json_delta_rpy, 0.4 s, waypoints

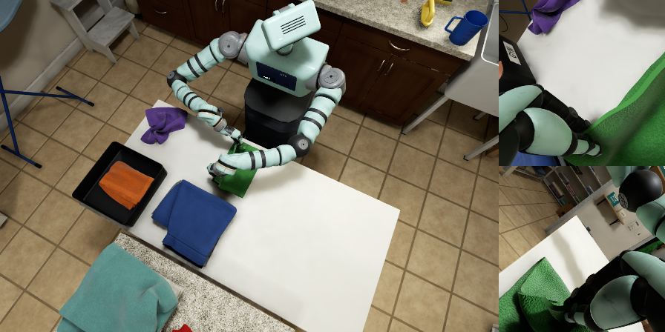R 435 -32 872, 13 32 -94, 0 95 33, 0, tips 12 33 105, 18 41 105, 3 40 104. L 612 -37 873, 8 22 -97, 0 97 22, 0, tips 13 -34 106, 18 -45 106, 4 -43 106. Base. Camera 926 254 2014, -34 -16 -93, -45 89 1

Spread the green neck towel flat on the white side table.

{"right": {"position": {"x": 0.3, "y": -2.5, "z": -8.0}, "rotation": {"roll": 0.5, "pitch": 0.2, "yaw": -0.2}, "thumb": {"thumb_x": 6.5, "thumb_y": 39.5, "thumb_z": -25.5}, "index": {"index_x": -4.0, "index_y": -25.6, "index_z": -16.2}, "middle": {"middle_x": 1.6, "middle_y": -10.6, "middle_z": -6.3}}, "left": {"position": {"x": 0.2, "y": -2.7, "z": -8.7}, "rotation": {"roll": 1.0, "pitch": 0.0, "yaw": 0.0}, "thumb": {"thumb_x": 6.0, "thumb_y": -45.1, "thumb_z": -27.3}, "index": {"index_x": -4.5, "index_y": 29.8, "index_z": -17.3}, "middle": {"middle_x": 0.4, "middle_y": 13.8, "middle_z": -8.6}}, "base": {"forward": 0.0, "left": -0.1, "turn_left": 0.0}}
